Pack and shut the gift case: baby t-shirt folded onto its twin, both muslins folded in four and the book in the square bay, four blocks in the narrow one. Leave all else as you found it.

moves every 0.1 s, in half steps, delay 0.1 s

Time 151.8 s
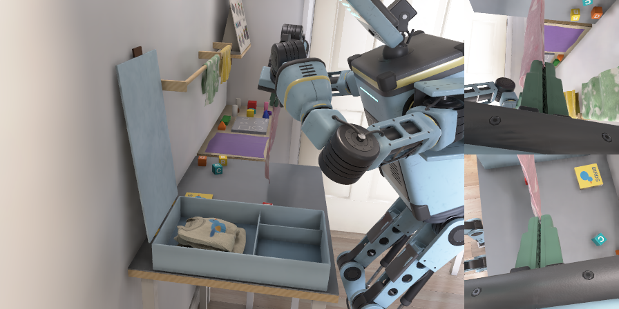C522 R544579589479573435402485514002e578596672 L537580541498574568402484514001e564577441

R512544510501500490500 L512542510499500490500
R507526507 L507526505
R502512502500500498500 L502514502500500498500
R502504500500500498500
R500500500 L500500500
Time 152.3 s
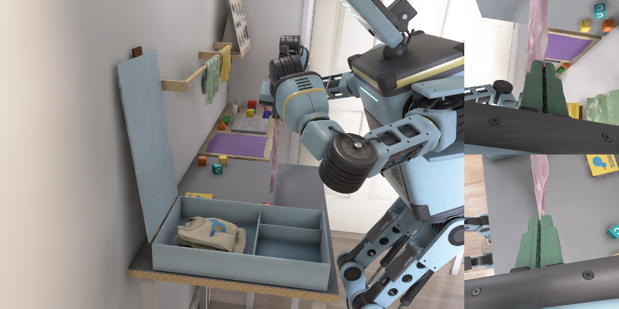C522 R546586591483574435402490514002e583599675 L539586542501574567402489514001e565581441

hold
hold
hold
hold
hold
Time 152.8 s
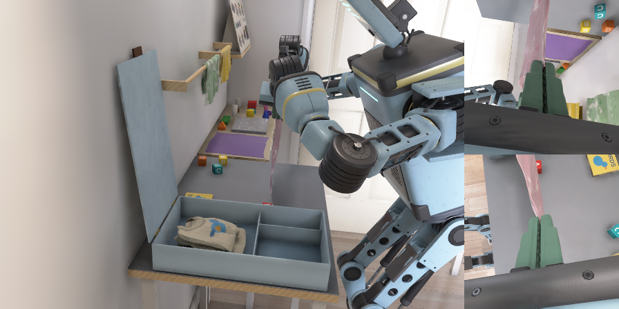C522 R546586591483574435401490514002e583599675 L539586542501574567402489514001e564581442

hold
hold
hold
hold
hold
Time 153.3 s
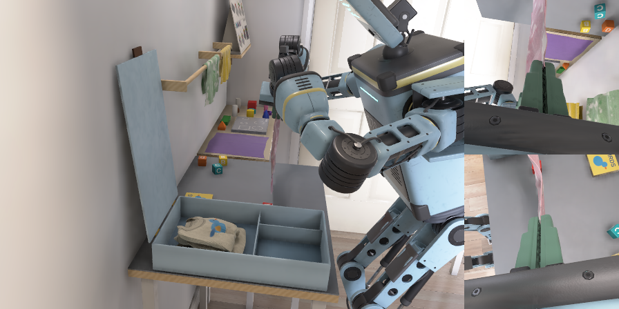C522 R546586591483574435401490514002e583599675 L539586542501574567402489514001e564581442

hold
hold
hold
hold
hold
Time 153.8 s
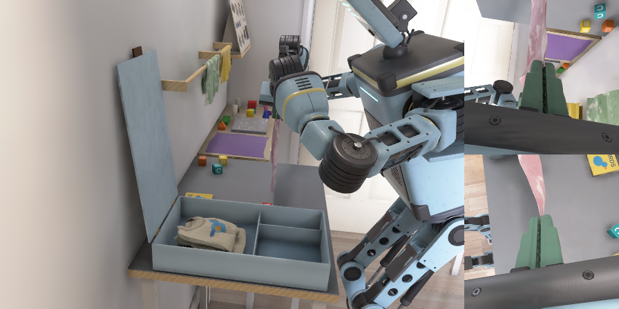C522 R546586591483574435401490514002e583599675 L539586542501574567402489514001e564581442

hold
hold
hold
hold
hold
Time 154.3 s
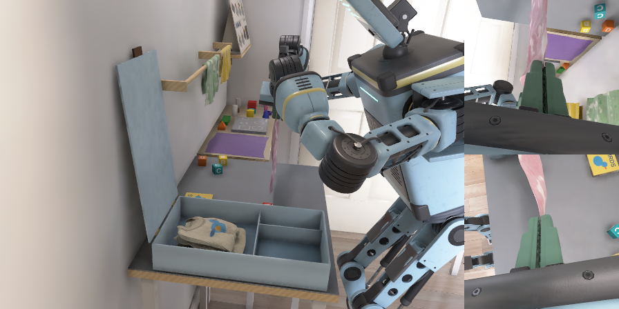C522 R546586591483574435401490514002e583599675 L539586542501574567402489514001e564581442

hold
hold
hold
hold
hold
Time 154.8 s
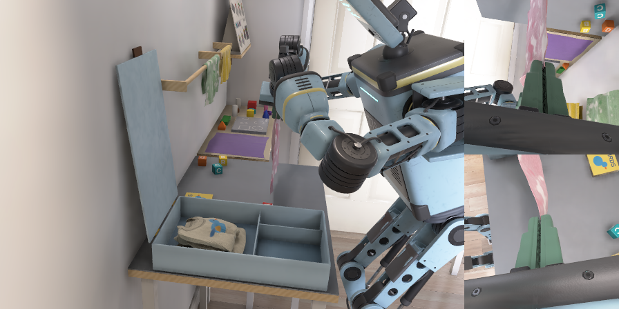C522 R546586591483574435401490514002e583599675 L539586542501574567402489514001e564581442

hold
hold
hold
hold
hold
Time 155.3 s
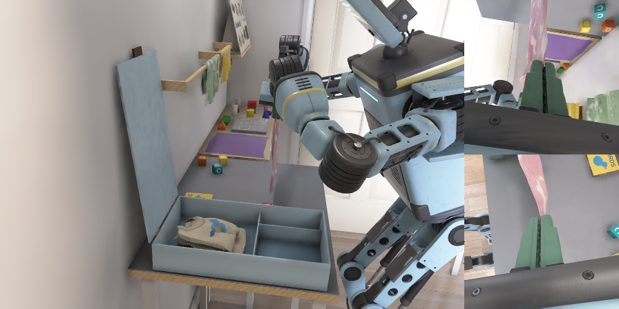C522 R546586591483574435401490514002e583599675 L539586542501574567402489514001e564581442

hold
hold
R502504500 L502504500
R506510499 L506510499
R510518501 L510518499500500498500
R512526500500500498500 L512524496499500496500
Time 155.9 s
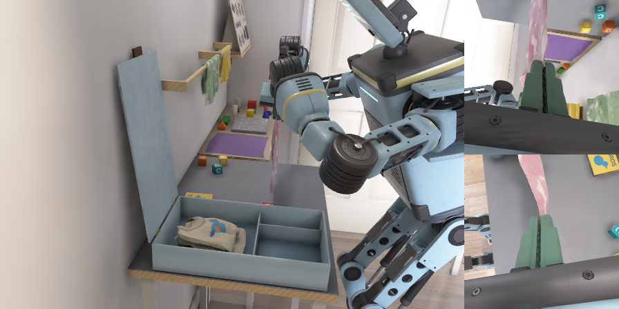C522 R547587591483574435401490514002e583600675 L540587542501574567402489514001e565581441

R514528498497500496500 L514528496499502496500
R514530498 L514530498
R512530500500500498500 L514530498499500496500
R508530501 L510530497
R500530500500500498500 L502530498
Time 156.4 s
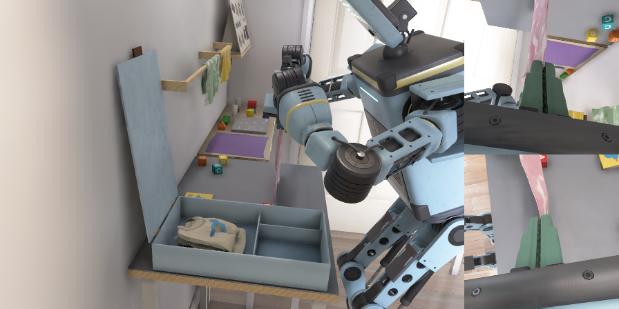C522 R550595591485574434401492514002e589604677 L543595542504574567401492514001e567585439

R494530501 L494530501
R486528502 L486528502
R480526503 L480526503
R476524504 L476524504
R476524504500500502500 L476524504500500502500
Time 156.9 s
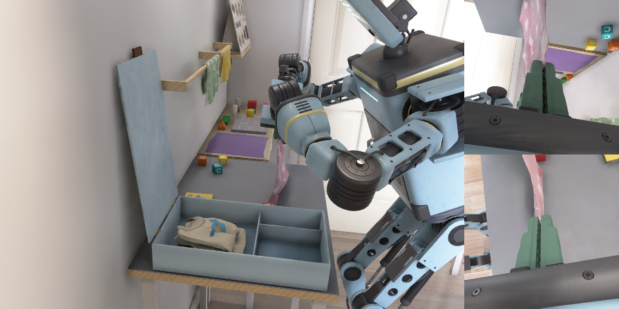C522 R548603591485574434401493514002e593607678 L541603542504574567401493514001e568589439

R474522504 L474524504
R474520504500500502500 L474522504500500502500
R474522504500500502500 L476522504500500502500
R476524504 L476524502
R476524502500500502500 L476524502
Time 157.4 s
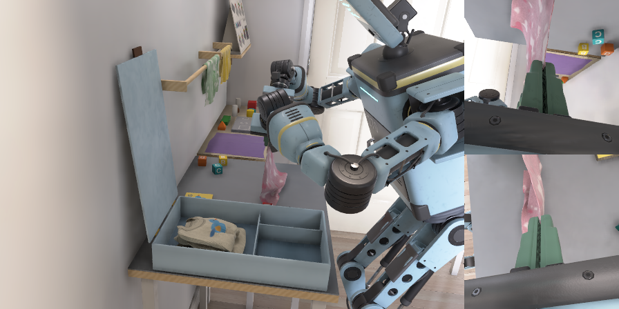C522 R540610592484574434401491514002e593610676 L533610543503574567401491515001e567593442

R476522502 L476524504500500502500
R476522504 L474524504
R476524504 L476524504
R476524504500500502500 L476524504
R476522504 L476524504500500502500
